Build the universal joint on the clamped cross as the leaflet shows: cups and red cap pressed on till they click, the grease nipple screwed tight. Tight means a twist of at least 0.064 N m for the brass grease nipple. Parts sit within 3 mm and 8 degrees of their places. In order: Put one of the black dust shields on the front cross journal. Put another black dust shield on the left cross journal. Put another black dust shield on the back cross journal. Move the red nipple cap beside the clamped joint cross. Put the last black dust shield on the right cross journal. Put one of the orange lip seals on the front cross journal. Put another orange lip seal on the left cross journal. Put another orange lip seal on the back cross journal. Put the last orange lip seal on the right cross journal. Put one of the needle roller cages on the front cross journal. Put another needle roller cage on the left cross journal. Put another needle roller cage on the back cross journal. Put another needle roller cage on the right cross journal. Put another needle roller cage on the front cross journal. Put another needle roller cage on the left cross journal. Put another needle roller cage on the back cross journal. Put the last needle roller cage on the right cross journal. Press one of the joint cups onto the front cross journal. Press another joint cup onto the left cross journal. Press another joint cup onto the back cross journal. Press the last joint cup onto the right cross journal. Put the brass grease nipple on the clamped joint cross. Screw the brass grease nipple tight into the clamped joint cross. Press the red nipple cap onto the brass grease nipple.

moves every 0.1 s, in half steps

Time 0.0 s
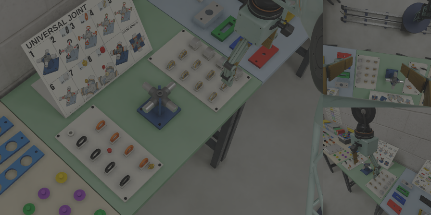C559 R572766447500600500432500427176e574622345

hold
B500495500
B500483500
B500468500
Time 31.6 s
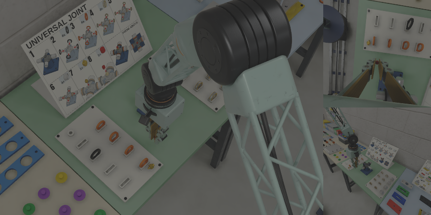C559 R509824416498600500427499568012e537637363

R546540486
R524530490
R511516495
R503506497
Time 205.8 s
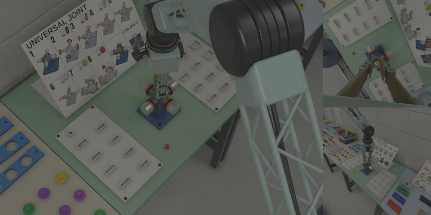C559 R509804449500600500475500597025e543639368

R500500500500418500500
R500500500500418500500
R500500500500418500500
R500500500500418500500
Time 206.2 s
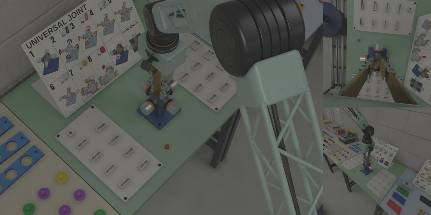C559 R509804449500600500424500565025e543639368

R500500500500418500500
R502500499500418500500
R500500500500418500500
R500500500500418500500
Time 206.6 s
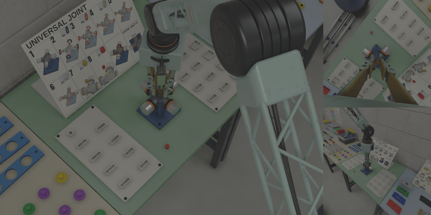C559 R510804449500600500402500518025e543639368

R500500500500418500500
R500500500500420500500
R500500500500420500500
R500500500500418500500
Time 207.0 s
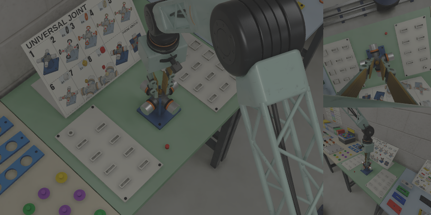C559 R509804449500600500409500460025e543639368

R500500500500418500500
R500500500500418500500
R500500500500418500500
R500500500500418500500
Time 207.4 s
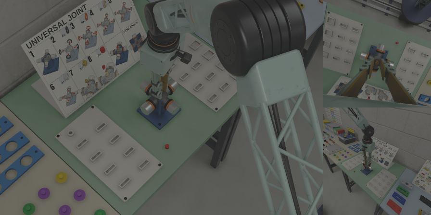C559 R510804449500600500454500411025e543639368

R500502500500418500500
R500500500502418499500
R500498500502418499500
R500500500500418500500
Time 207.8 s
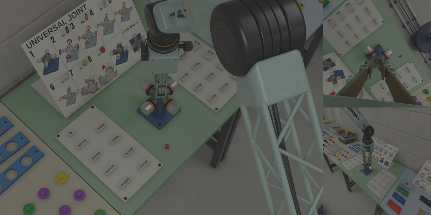C559 R509804449500600500513500401025e543639368

R500500500499418498500
R500500500500418500500
R500500500500420500500
R503500501500420500500
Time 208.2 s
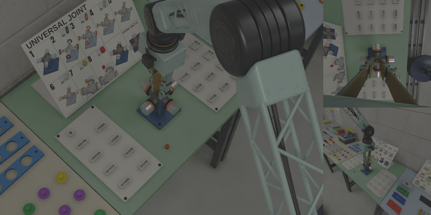C559 R510804449500600500567500426025e543639368

R500500500500428500500
R500500500500448500500
R500500500500470500488
R500500500500488500500
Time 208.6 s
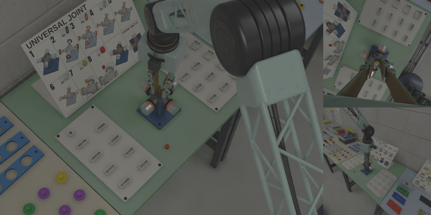C559 R510804449500600500590500456025e543639368

R500500500
hold
hold
hold
R500500500500518500500
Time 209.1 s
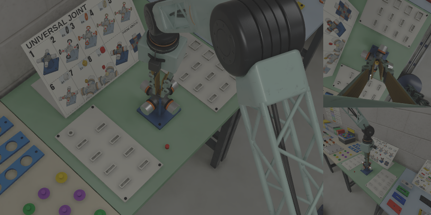C559 R510804449500600500591500459014e543639368

R500500500500538500500
R500500500500560500500
R500500500500576500500
R500500500500584500500
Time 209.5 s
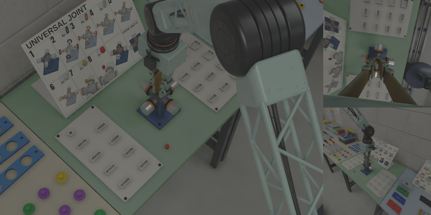C559 R510804449500600500568500426014e543639368

R500500500500584500500
R500500500500584500500
R500500500500586500500
R500500500500586500500
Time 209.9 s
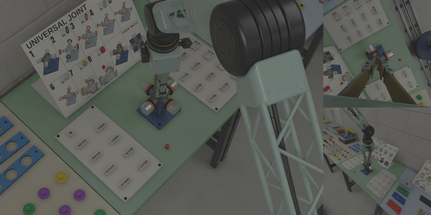C559 R510804449500600500512500401014e543639368

R500500500500584500500
R500500500500584500500
R500500500500584500500
R500500500500584500500
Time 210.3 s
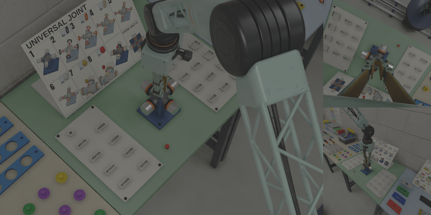C559 R510804449500600500459500409014e543639368

R500500500500586500500
R500500500500586500500
R500500500500584500500
R501500502500584500500
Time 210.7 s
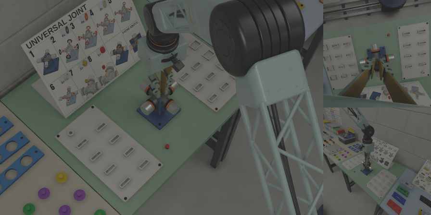C559 R510804449500600500410500457014e543639368

R501500502500584500500
R501500502500584500500
R500500500501584502500
R500500500501586502500
